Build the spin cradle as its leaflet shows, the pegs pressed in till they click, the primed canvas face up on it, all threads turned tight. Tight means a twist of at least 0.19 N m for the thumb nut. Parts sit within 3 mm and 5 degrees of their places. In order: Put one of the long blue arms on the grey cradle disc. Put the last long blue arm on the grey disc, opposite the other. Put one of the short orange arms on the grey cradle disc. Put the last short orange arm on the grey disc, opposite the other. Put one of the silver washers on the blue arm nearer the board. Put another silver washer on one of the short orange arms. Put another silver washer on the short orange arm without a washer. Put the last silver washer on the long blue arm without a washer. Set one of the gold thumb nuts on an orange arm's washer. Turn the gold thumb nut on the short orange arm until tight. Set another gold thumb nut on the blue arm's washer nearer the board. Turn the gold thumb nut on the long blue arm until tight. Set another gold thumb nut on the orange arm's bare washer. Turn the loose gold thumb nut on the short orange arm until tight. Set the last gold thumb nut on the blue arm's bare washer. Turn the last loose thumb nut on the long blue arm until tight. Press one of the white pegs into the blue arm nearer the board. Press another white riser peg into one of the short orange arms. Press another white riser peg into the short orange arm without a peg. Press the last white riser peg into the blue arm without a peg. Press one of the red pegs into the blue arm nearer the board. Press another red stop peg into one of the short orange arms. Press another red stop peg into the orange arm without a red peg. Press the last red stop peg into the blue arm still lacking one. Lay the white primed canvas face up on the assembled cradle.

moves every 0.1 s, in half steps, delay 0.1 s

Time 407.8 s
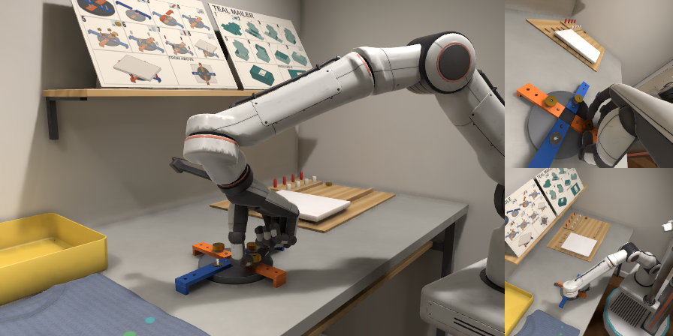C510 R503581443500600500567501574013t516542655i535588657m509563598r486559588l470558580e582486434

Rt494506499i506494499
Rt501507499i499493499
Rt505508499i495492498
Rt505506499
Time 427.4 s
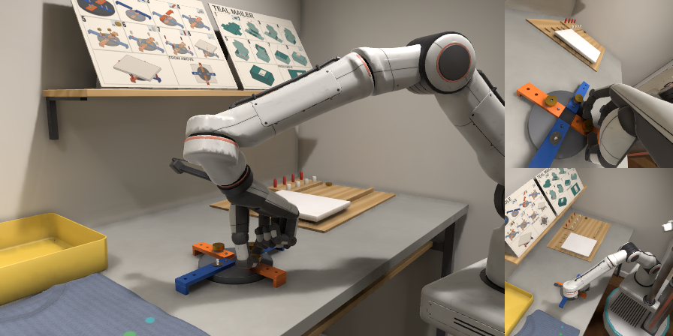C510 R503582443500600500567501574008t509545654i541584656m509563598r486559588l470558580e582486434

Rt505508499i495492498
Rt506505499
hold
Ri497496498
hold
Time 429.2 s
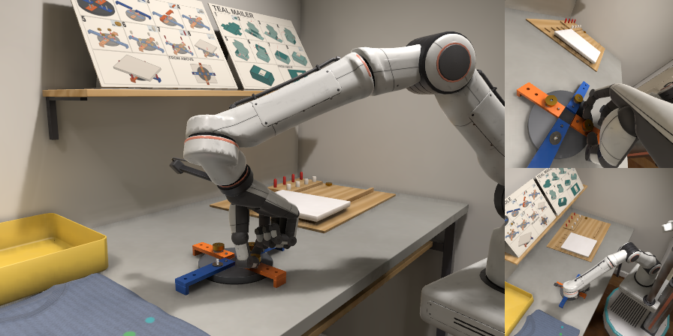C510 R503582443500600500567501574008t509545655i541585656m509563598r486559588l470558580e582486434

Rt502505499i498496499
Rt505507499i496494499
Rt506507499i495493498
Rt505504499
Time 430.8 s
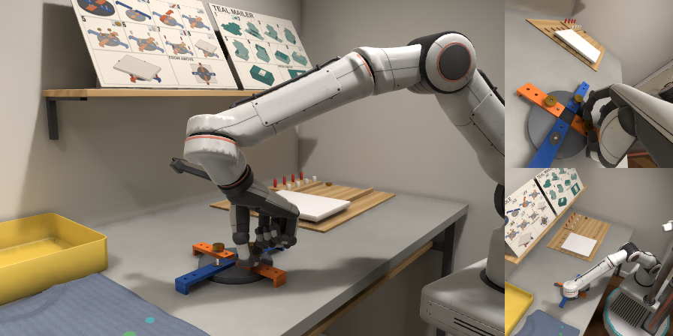C510 R503582443500600500567501574004t510548654i539582656m509563598r486559588l470558580e582486434

Rt504494500i497505500
Rt510494500i491505500
Rt513495500i488504500
Rt499500500i501500500
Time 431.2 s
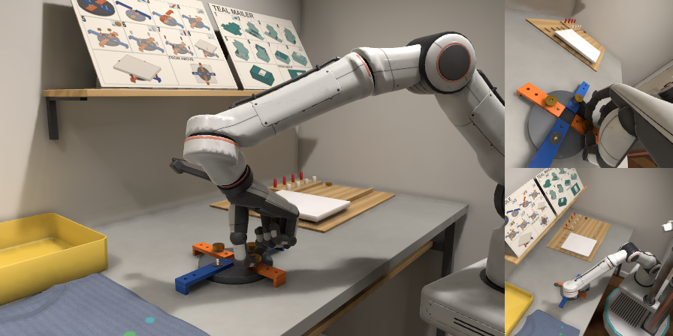C510 R503582443500600500567501574014t519541654i531589657m509563598r486559588l470558580e582486434

Rt500501500i500502500m500499503r500499501l500500501
Rt504501500i494503500m499499507r500498505l500499502
Rm499499507
Rt504506500i495495500l501498504
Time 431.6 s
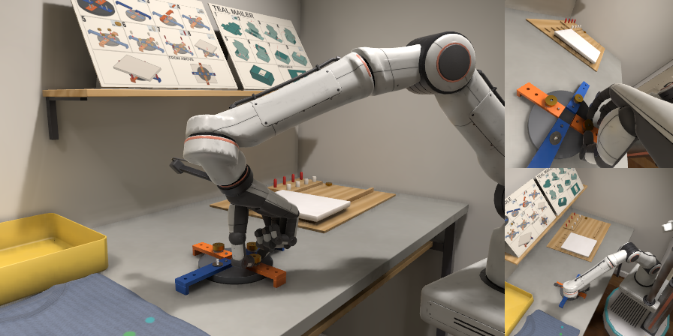C510 R503582443500600500567501574014t522541655i527591657m509562603r486557592l469557582e582486434

Ri499495500
Rt501501500i500495500
Ri501494500
Rt501501499i500498499
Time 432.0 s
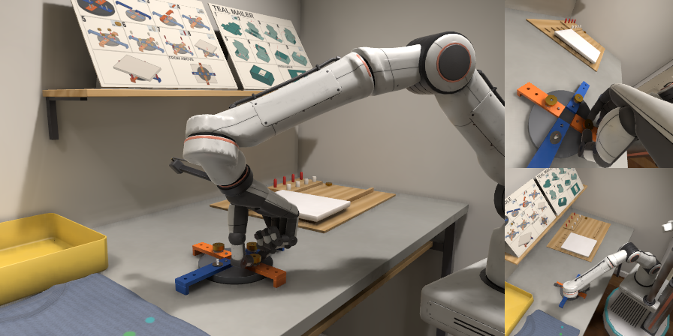C510 R503582442500600500567500574010t524543655i525587657m509562605r486557593l470556585e582486434

Rt501504498i501497498m500500497r500500497l500500497
Rt501506498m500500495r500500496l501500496
Rt501506498i501496498r500500496
Rm500500495r500500496l501501496
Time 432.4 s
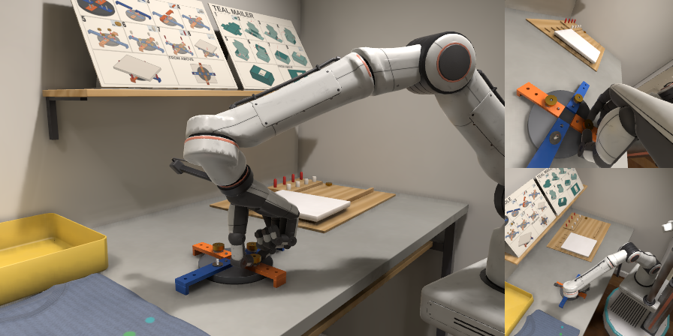C510 R503582443500600500567500574009t524544655i526586657m509562601r486557590l470556581e582486434

Rm500500496r500500496
Rm500500496r499500496l501501497
Rm500500496r499501496l500501497
Rm501500496r500501496l500501497
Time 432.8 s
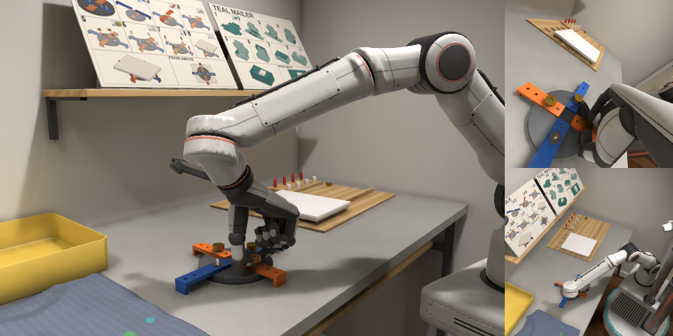C510 R503582442500600500567500574009t524544655i526586657m509562595r486557585l470557577e582486434

Rm501500496r500501496l500501497
Rm500501496r500501497l500501497
hold
Rm500502498r499502498l500501498
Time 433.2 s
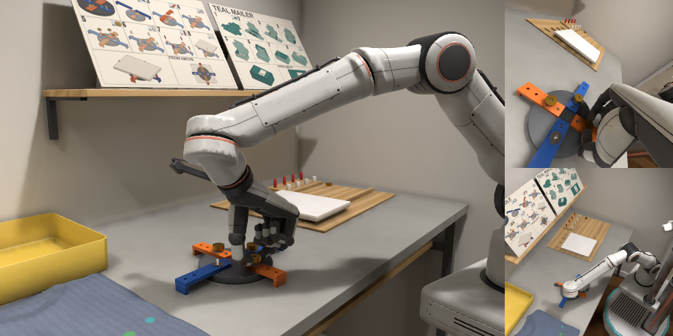C510 R503582442500600500567500574010t524544655i526586657m509563591r486558581l469559573e582486434

hold
hold
Rr500502499
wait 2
Rt500503499i500497499m500500501r500499501l500500501
Rt500496500i500504500m500500503r500499503l500499502
Rt499495500i501505500m500499504r500499504l501499503
Rt495497500i506503500m500499504r500499503l501499503
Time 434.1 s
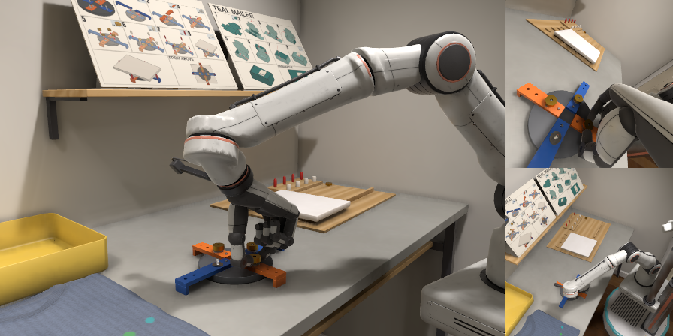C510 R503582443500600500567500574014t524541655i526588657m509564591r486560581l468559573e582486434

Rt489501500i511499500m500500503r500499503
Rt486505500i513495500m500500503l501500502
Rt489507500i509494500r500500502
Rt496507499i503494499m500500502l500500502
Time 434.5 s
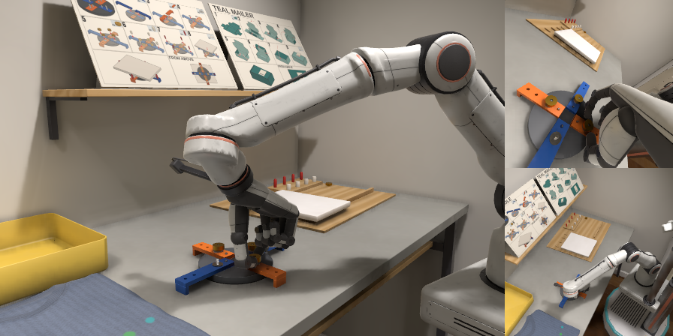C510 R503582443500600500567501574009t509544655i540586657m509563596r486559585l469558577e582486434

Rt502507499i498493498r500500501
Rt505508499i495492498m500500501r500500501
Rt506505500m500500501
Ri496496499r500500501
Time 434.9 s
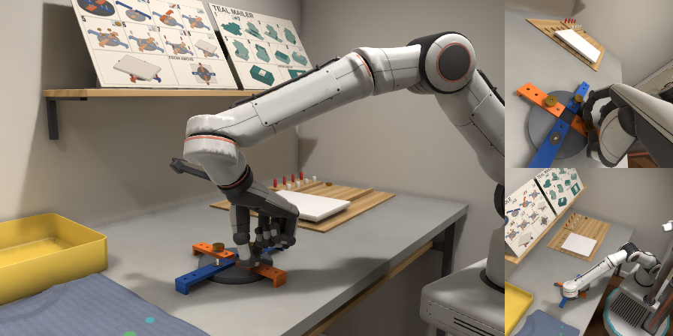C510 R503581443500600500567501574001t510550655i538581657m509563598r486559586l469558578e582486434

Rt506502499i496497498l501500501
Rt508502498i495497497m500500501
Rt509501498i494498497
Rt510502498i494497498
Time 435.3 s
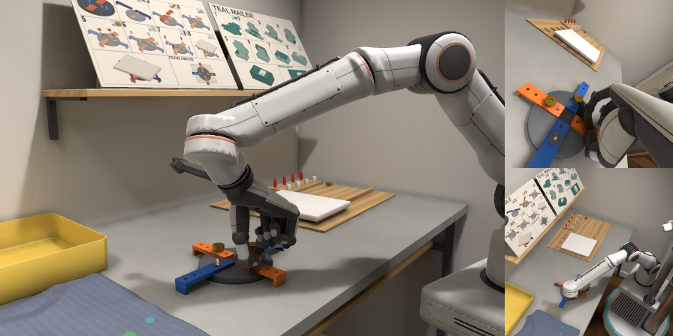C510 R503582443500600500567501574005t515547655i534583657m509563599r486559587l469558579e582486434

Rt510503498i494497498r500499501
Rt509504498i494496498
Rt508505498
Rt504499500i498501500
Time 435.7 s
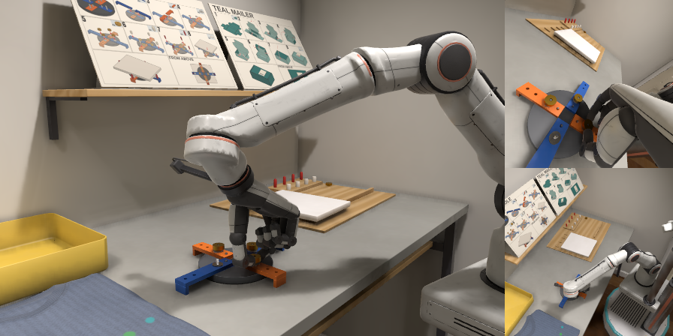C510 R503582442500600500567501574009t523545655i526585656m509563599r486558588l469558579e582486434

Rt502496500i499504500
Rt501495500i499505500
Rt497496500i502504500
Rt491500500i509500500
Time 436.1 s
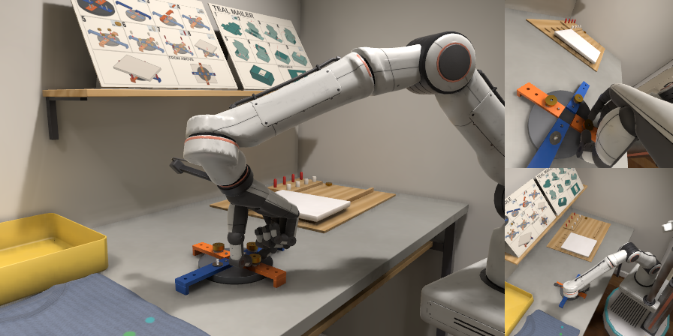C510 R503582443500600500567501574016t525540655i525590657m509563599r486558588l469558579e582486434

Rt485504500i514496500
Rt485507500i513493500
Rt492507500i507494500
Rt500507499i500494499
